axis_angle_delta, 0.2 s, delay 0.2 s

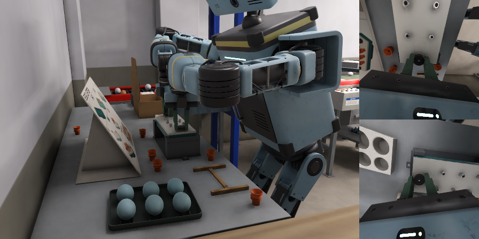R 369 -158 108, 0 0 -100, -34 94 0, 27. L 371 46 109, 0 0 -100, -98 19 0, 25. Base. Camera 643 988 404, -26 -93 -27, -96 28 -2

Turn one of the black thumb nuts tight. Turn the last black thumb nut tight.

right position: 0.1 0.0 0.0; rotation: 0.00 0.00 -1.00 45.3; gripper: 0.0
left position: 0.0 -0.1 0.0; rotation: -0.01 -0.01 -1.00 45.3; gripper: 0.0
base: 0.0 0.0 0.0
